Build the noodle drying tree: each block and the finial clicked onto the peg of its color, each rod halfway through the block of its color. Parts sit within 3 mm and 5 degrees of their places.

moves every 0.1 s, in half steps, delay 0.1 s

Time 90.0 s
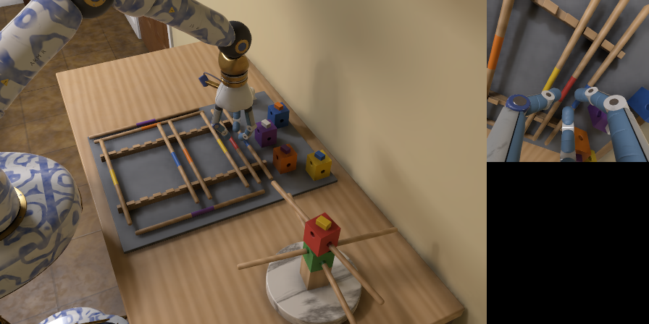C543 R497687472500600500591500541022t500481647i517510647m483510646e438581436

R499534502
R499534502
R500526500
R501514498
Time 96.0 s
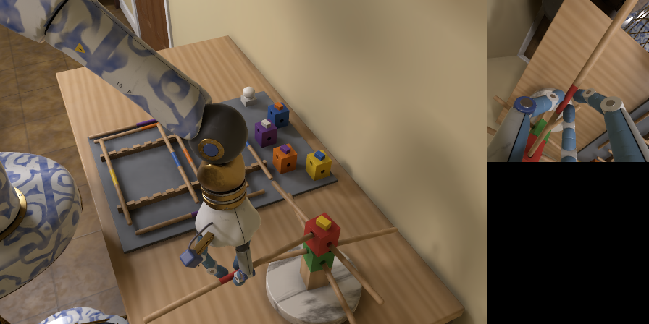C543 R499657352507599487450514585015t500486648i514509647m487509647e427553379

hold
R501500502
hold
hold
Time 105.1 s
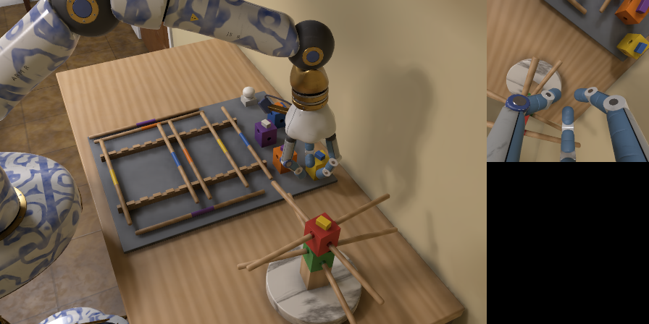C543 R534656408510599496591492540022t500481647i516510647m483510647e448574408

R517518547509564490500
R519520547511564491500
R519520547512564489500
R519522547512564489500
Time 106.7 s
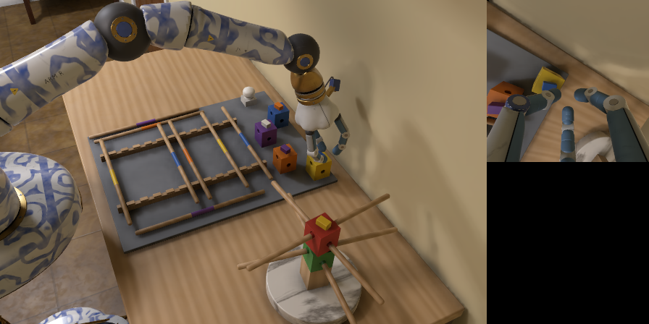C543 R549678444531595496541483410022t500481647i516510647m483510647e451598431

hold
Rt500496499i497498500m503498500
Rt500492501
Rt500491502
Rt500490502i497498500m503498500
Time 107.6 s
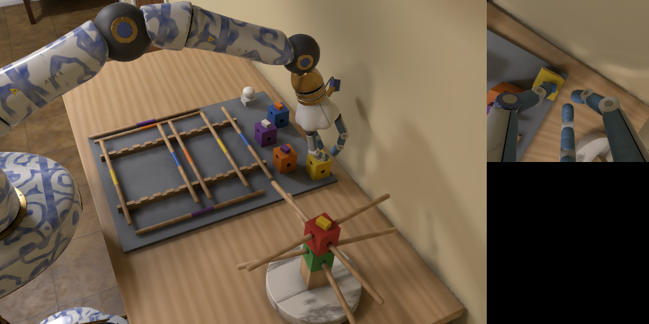C543 R549678444532595496541483410024t500466648i511507647m488507647e451598431

Rt500491500i498499500
Rt500491500
Rt500492500
Rt500492500
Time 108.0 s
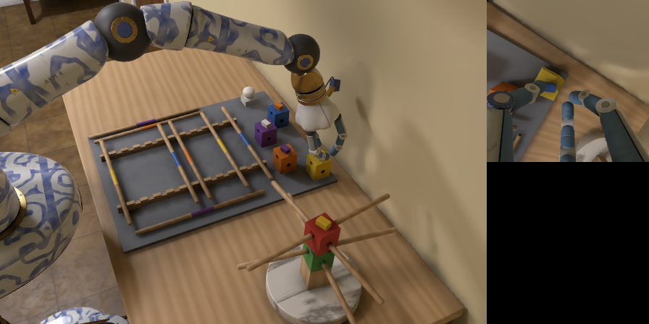C543 R549678444532595496541483410027t500456648i509505647m491505647e451598431

R498502499t500492499
R498516501501500498500t500493499
R498532501t500494499
R498544501t500496499
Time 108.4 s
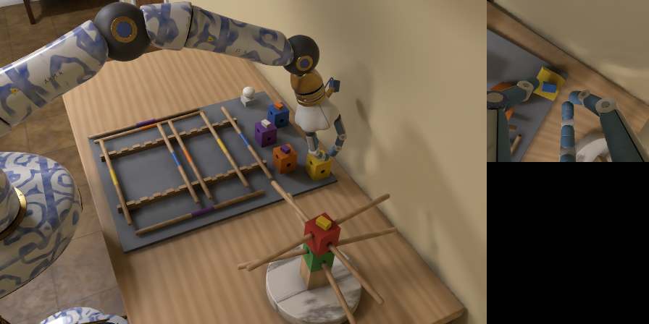C543 R549679444532595496541483410033t500446648i509505647m491505647e451598431

R500548500
R500540500501502498500
R500528500
R498514499500500500500
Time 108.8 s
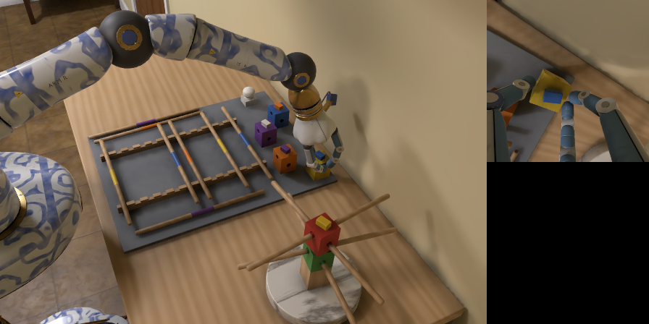C543 R549688444533594496540483410036t500442647i509505647m491505647e452602432

hold
hold
hold
Rt500512500i498499500m502499500
Rt500504502
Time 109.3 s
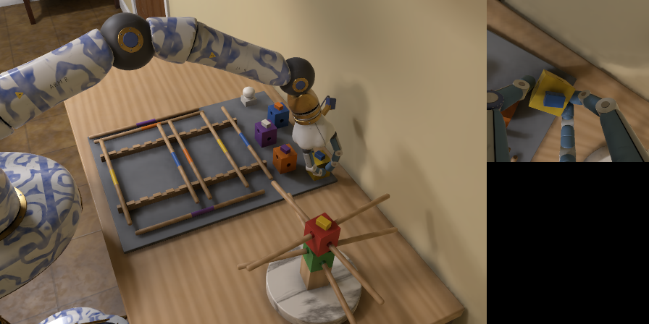C543 R548690444533594496540483410036t500442647i509505647m491505647e452603432

Rt500503503
Rt500504502i498498499m502499499
Rt500504502i498497499
Rt500504502i497497498
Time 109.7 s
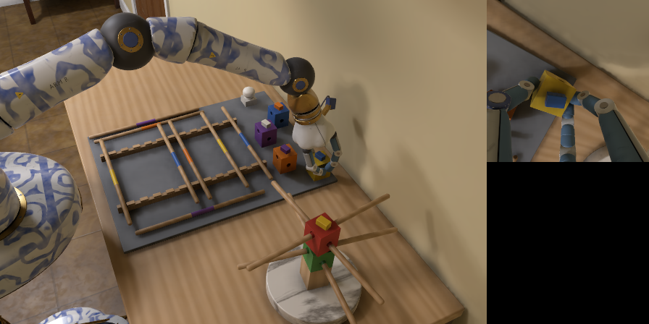C543 R548690444533594496540483410030t500448649i507505647m493504647e452603432

Rt500505502i497496498
Ri497495497
Rt500508501
Rm502498499
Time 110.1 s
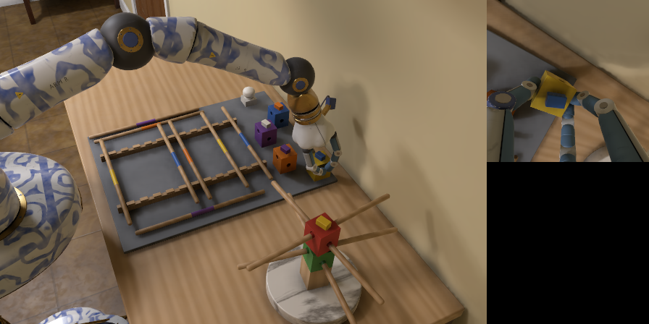C543 R548690444533594496540483410029t500449651i507505647m493505647e452603432

Ri498494497m501499499
hold
R500496500
R500484500
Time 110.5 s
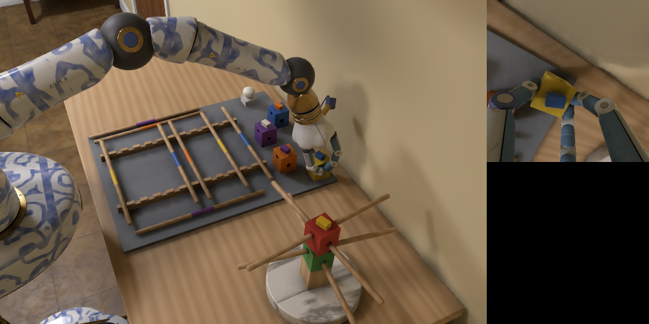C543 R548690444532595497540483410029t500449652i507504646m493504647e452603432

R501466498
R500450494500498500500
R497442482500496500500
R495432461500494500500
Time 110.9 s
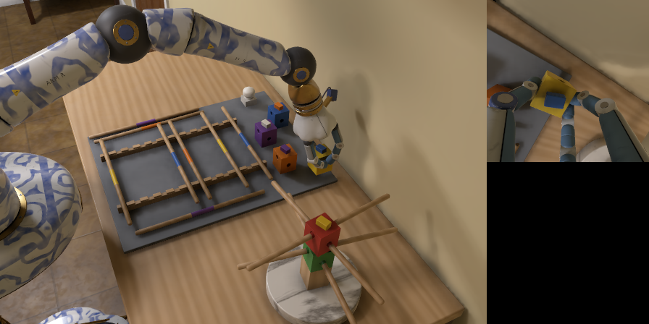C543 R548682443533594497541483411029t500450652i507504646m493505647e451600431

R494426438499490502500e487438473
R492420416499486502500
R489422405499484502500
R489424398501484502500
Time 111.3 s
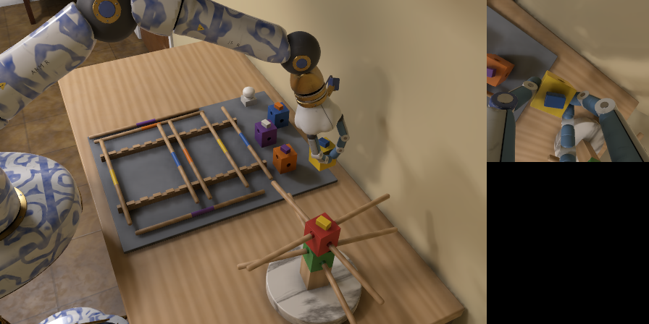C543 R547667429532595499548483414029t500450652i507504646m493505647e449586426

R488428394501482502500
R488432392499480502500
R488434392499480502500
R489438390499482502500
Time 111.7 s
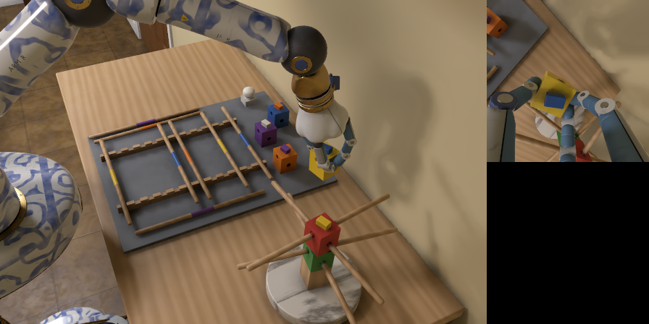C543 R544652407531595504560483422029t500450652i507504646m493505647e446573412

R488442388502482501500
R488446388500484500500
R487454390500486500500
R489470403499490502500
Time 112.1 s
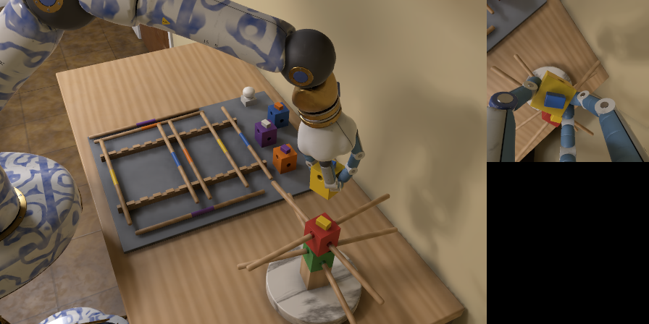C543 R541640384530595508569484430029t500450652i507504646m493505647e444566398

R491490420499492502500
R496512451
R498522479500498500500
R499516496
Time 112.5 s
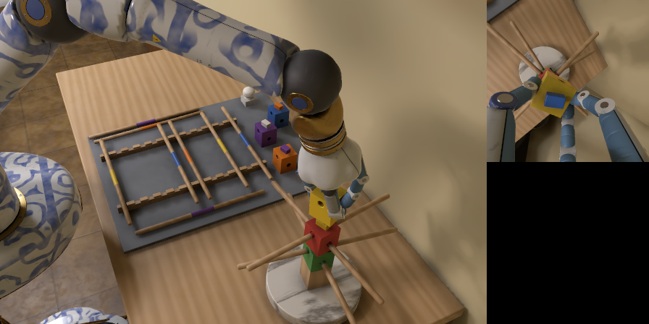C543 R540640370529595510573485433029t500450652i507504646m493505647e445566389

hold
R500500500
hold
R500502500
R498506499503500505500
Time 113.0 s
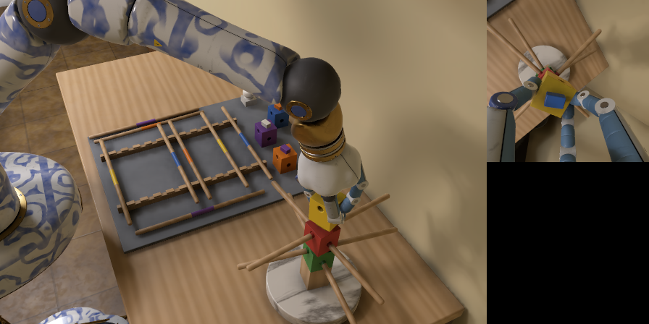C543 R540641369529595510573485433029t500450652i507504646m493505647e445567389

R498510499504500507500
R499514498504500507500
R500514500
R500514500
